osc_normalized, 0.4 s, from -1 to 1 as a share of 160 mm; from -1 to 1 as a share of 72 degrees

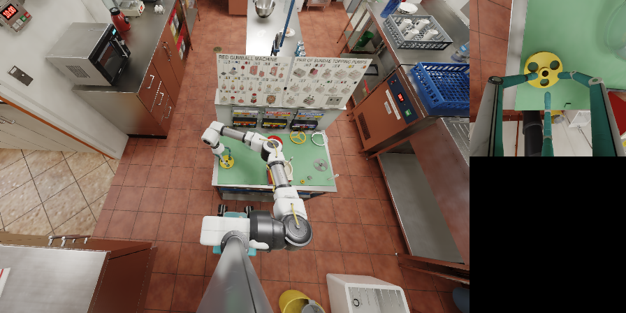R 473 92 963, -6 -28 -96, -21 -93 29, 50, tips 0 -31 199, 27 16 200, -27 15 200. Base. Camera 36 1 2026, 40 2 -92, 6 -100 0

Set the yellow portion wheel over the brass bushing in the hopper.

[0.000, -0.001, -0.030, -0.005, -0.002, 0.006, 0.44, 0.000, 0.000, 0.000, 0.000, 0.000, 0.000, 0.000, 0.000, 0.000, 0.000, 0.000, 0.000]
